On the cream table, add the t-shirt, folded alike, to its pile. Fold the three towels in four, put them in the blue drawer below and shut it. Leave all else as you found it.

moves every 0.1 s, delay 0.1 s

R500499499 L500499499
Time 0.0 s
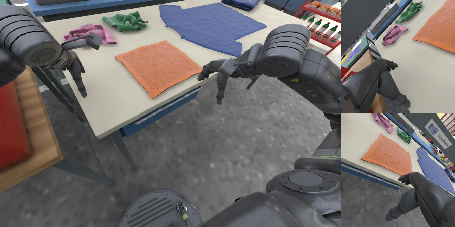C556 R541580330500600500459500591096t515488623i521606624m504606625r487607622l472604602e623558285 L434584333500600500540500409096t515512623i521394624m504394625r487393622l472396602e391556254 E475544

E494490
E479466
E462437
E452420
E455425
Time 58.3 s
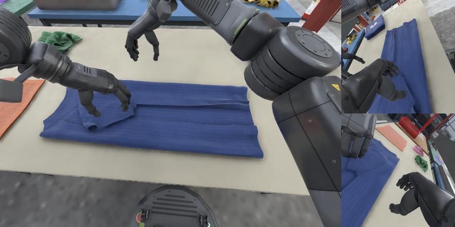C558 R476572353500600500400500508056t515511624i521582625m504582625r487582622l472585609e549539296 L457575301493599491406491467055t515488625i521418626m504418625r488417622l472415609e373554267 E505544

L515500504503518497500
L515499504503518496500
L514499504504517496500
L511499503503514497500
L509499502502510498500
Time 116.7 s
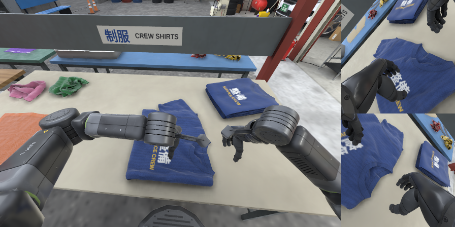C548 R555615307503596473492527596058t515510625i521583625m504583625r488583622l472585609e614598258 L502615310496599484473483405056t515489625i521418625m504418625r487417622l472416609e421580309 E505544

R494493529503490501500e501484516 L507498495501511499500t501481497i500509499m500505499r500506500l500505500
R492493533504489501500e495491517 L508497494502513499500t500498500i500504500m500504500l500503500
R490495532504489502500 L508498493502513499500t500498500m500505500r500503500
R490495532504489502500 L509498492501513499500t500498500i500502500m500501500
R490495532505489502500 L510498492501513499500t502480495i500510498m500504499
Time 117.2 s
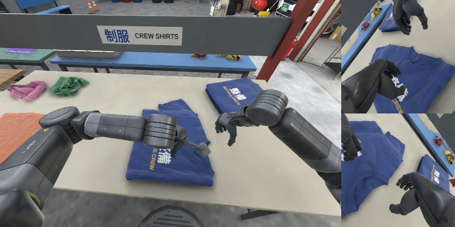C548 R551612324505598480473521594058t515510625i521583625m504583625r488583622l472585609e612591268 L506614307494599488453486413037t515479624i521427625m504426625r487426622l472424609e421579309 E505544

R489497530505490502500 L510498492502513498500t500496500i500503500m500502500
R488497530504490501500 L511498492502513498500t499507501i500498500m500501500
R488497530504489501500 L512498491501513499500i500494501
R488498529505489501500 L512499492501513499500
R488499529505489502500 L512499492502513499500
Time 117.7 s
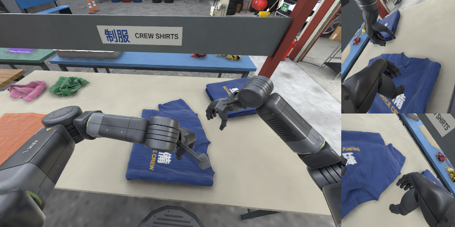C548 R547611339506599486456515589058t515510625i521583625m504583625r488583622l472585609e606591275 L511614303493599492435489425033t515476624i521429625m504428625r487427622l472424609e423579310 E505544

R487499528504489502500 L513499491502513499500
R485499529503489502500 L514499490501515498500
R483500530503490502500 L515501489500516498500
R481502532503490501500 L518502488500517498500
R480504533502490501500 L521503487501518498500
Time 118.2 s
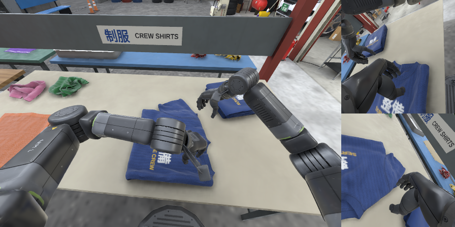C548 R540611355504600493439508579058t515510625i521583625m504583625r488583622l472585609e597589283 L519614299494600495418492444036t514479624i521428625m504428625r487427622l472424609e427579310 E505544

R478506534502490502500 L523505486501518498500e514500503
R477508533502491502500 L524507486501518497500
R477510531502491501500 L524508486500518497500
R478511530502490501500 L522509486500518498500
R481512526502490501500 L519510488501518498500
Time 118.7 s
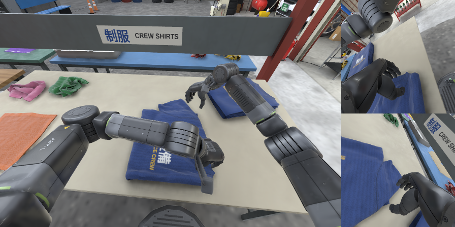C548 R529616373503600496426505567058t515510625i521583625m504583625r488583622l472585609e581585294 L531617292496600498404496473036t514479624i521428625m504428625r487427622l472424609e435580311 E505544

R483514522502490502500 L517511489501518497500
R488515515502491502500 L513512492500518497500
R492517510502491501500 L508515494500517498500
R496521504502494500500 L504520497501511499500
R498525501 L501524498
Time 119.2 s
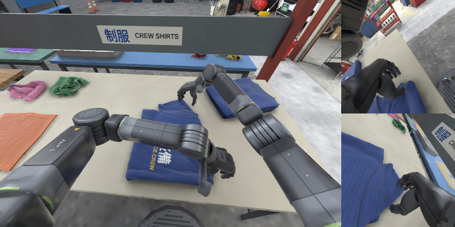C548 R521625384501600499414501552058t515510625i521583625m504583625r488583622l472585609e564580300 L539625288500600500400500508036t514479624i521428625m504428625r487427622l472424609e440583310 E505544

R500525499501499500500 L500524499500501499500
R500520499 L499519499
R500510499 L499511500500500500500
R500503499
Lt501500500
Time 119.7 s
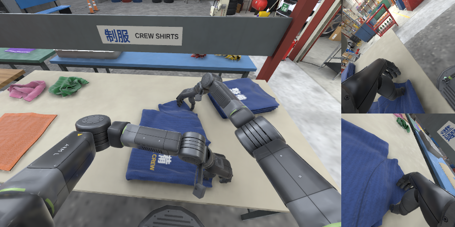C548 R521634385500600501414500550057t515510625i521583625m504583625r488583622l472585609e562582300 L540633288500600500400500510036t514479624i521428625m504428625r487427622l472424609e440587309 E505544

L499505500
Lt501499501
hold
R500501499t500505500i500495501m500495501r500495500l500495500 Lt500496500i500504500m500504500r500506500l500505500
Ri500495500m500495500 L498505500t500496500
R499501500i500495500m500495500r500495500l500495500 Lt500496500i500504500m500504500r500506500l500505500
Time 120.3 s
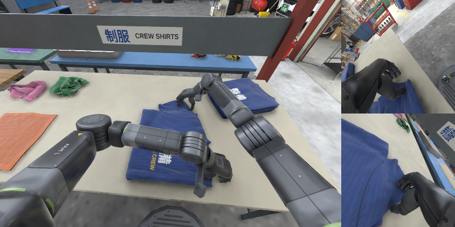C548 R520634385500600501414499550051t515513625i521580626m504579625r488580622l472581609e562582300 L540633288499600500400499510032t515478624i521430625m504431625r487431622l472428609e440587309 E505544

Rt500504500i500495500m500495500r500495500l500495500 L498505500t500501500i500504500m500504500r500506500l500505500
R499501500t500504500i500495500m500495500r500495500l500495500 L498505499i500504500m500504500r500506500l500505500
R499501500t500504500i500495500m500495500r500494500l500495500 L498505499i500504500m500504500r500506500l500505500
Rt500505500i500495500m500495500r500494500l500495500 Li500504500m500504500r500506500l501505500
R499501499t500505500i500495500m500495500r500494500l500495500 L497505500i500504500m500504500r500506500l501505500
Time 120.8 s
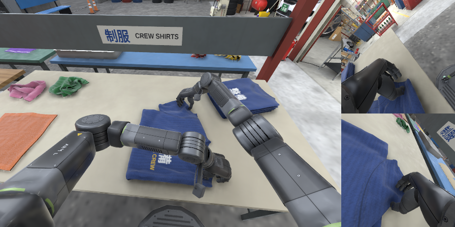C548 R520634385500600501414500550040t515518625i521574625m504572625r488572622l472574609e560581301 L539633288500600500400500510026t515477623i521436625m504436625r487440622l472435609e440587309 E505544

R499501499t500505500i500495500m500495500r500494500l500495500 Li500504500m500504500r500506499l500505500
R499501500t500505500i500495500m500495500r500494500l500495500 L497504500i500504500m500504500r500506499l500505500
R499501500t500506500i500495500m500495500r500494500l500495500 L497504500i500505500m500504500r500506500l500505500
R499501500t500506500i500495500m500495500r500494500l500495500 Li500505500m500504500r500505500l500505500
R499502500t500506500i500495500m500495500r500494500l500495500 L497504499i500505500m500504500r500505500l500505500
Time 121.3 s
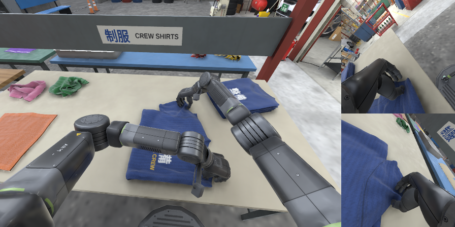C548 R518634386500600501414500550025t515525625i521567625m504565625r488562622l472566609e558580301 L539633288500600500400500510017t515475623i521443625m504443625r487449622l472443609e439587309 E505544

R499502500t500506499i500495500m500495500r500494500l501495500 L496504499i500505500m500504500r500504500l500505500
R498502500t500506499i500495500m500495500r500494500l501495500 Li500505500m500505500r500503500l500506500
Rt500506500i500495500m500495500r500494500l500495500 L497504500i500505499m500505500
R499501499i500495500m500495500r500494499l500495500 L497504500i500505499m500505500
R499501499t500504500i500495500m500495500r500494499l500495500 L496504500i500505499m500505500
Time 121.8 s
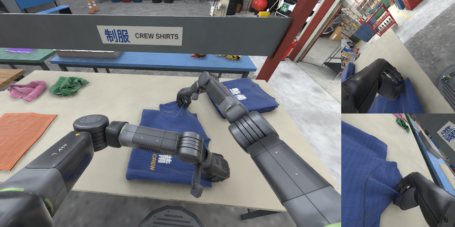C548 R517634386500600501414500550010t515533625i521559625m504557625r488553622l472558609e556579302 L538633288500600500400500510008t515473623i521450625m504450625r487453622l472451609e438587309 E505544

R499502500t500506500i500495500m500495500r500494500l500495500 Lt501494500i500502499m500501499
R499502500t500506500i500495500m500495500l500495500 L496504500t503476494i499511495m501505497
Rt500506500i500495500m500495500l500495500 Lt505462484i498520490m501510494
R500502499t500508499i500495500m500495500l500495500 Lt506461480i497519489m501512494
Rt500504499i500494499m500494500 Lt507465481m501510495
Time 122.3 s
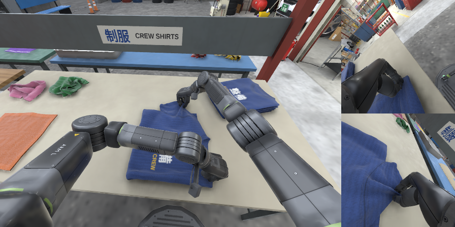C548 R517634387500600501414500550002t515535626i521553626m504551626r488547622l472551609e555577302 L537634288500600500400500510000t513460621i521456623m505456623r487453622l472451609e437587309 E505544

Rt500513496i500494498m500497498 Li497521488
Rt502532487i498484493m501492495 Lt507467481
Rt505547475i497477488m501488492 Lt507467481
Rt507551470i498473486m501486492 Lt507467481m502509495
hold
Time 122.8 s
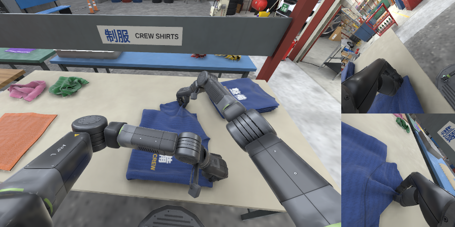C548 R517634387500600501414500550000t515537626i520552626m505551626r488547622l472549609e554577302 L537634288500600500400500510000t513458621i521455624m504456623r487453622l472451609e437587308 E505544

Lt508467481
R501502498
Re503498501
R501501498 L499498499
R501499498 L498494499
R500496497 L497489500
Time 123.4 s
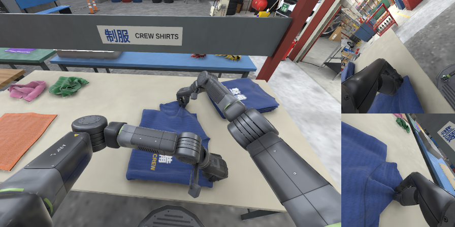C548 R517634387500600501414500550000t515537626i521553626m504552626r488547622l472549609e556577302 L537634288500600500400500510000t513457621i521455624m504456624r487453622l472451609e437587309 E505544

R500493497 L497485500
R499491497 L497483499
R499490497m501484491 L497483498e499488505
R499492497 L498486499
R500494498 L498490500
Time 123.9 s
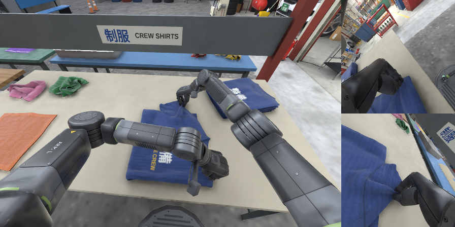C548 R516631386500600500414500550000t515537626i521553626m504552626r488547622l472549609e558577302 L535627288500600500400500510000t513457621i521455624m504455624r487453622l472451609e436583310 E505544

hold
Li497519488m501506494r500496500l500496500
hold
Lt507470483i497518490m500506495
Lt503479488i498515492m497505497
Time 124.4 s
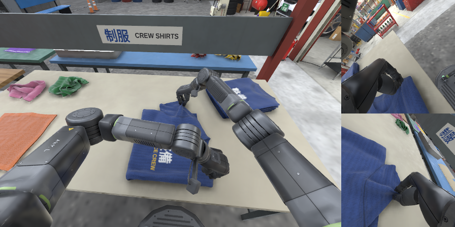C548 R516630386500600500414500550000t515537626i521553626m505552626r488547622l472549609e559577302 L535625288500600500400500510000t515456621i522452625m507453624r487450622l472448609e436581310 E505544

Lt502487493i499510495m498503499
Lt502496497i500506497m501500500
R500498498 Lt501504500i500501500m501498501
R500498497 Lt500509502i499497501m500497501
Lt500508502i499498501
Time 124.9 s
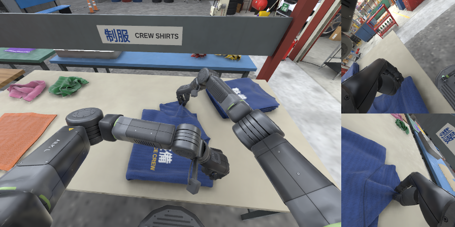C548 R516630386500600500414500550000t515537626i521553626m505552626r488547622l472549609e560578302 L535625288500600500400500510000t514458620i523451625m503452624r487449622l472447609e436582310 E505544

Lm500498501
L500499499t502487495i499508496m501504498
Lt500504502i500499501m500499501
Lt500504502i500497501m500499501
L501499499500500501500t500510503i500486502m499486502r500492499l500490500
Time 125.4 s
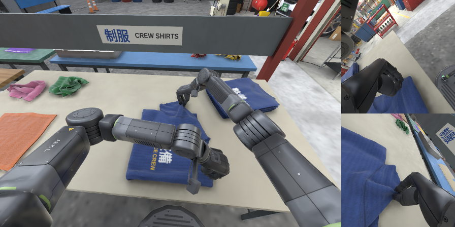C548 R516630385500600500414500550000t515537626i521553626m505552626r488547622l472549609e560578302 L535625288500600500400500510000t514460621i523451625m504451624r487449622l472447609e436582310 E505544

L503499498500500502500t500511501i500483500m500483500r500486500l500485500
L505500498501500504500t500515501i500479500m501480500r500482500l500483500
L507500498501500507500t500515500i499482499m501485499r500482501l500483500
L508500498501500508500m500489500r500486500l500488500
L509500498501500508500t501505500i499495499r500492500l501492500
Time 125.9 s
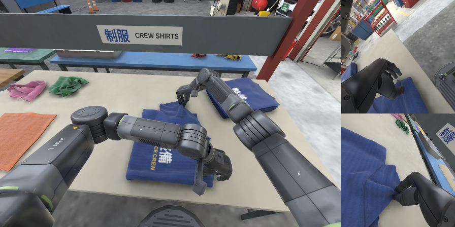C548 R516630385500600500414500550000t515537626i521553626m505552626r488547622l472549609e560578302 L537625288493600501401493510039t514480624i522426626m504427625r487428622l472426610e443579312 E505544

L508500497501500507500
L506499498501500505500t501500501m500499500
L503499498500500503500
L500499499500500502500
hold
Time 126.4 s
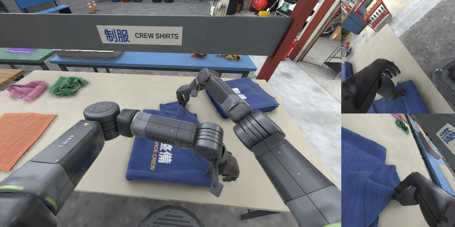C548 R516630385500600500414500550000t515537626i521553626m505552626r488547622l472549609e560578302 L540625287483599501402483509045t515483625i521423625m504423626r487423622l473420610e450577312 E505544

hold
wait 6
L500502499
L500506499
L500509499
L499512499
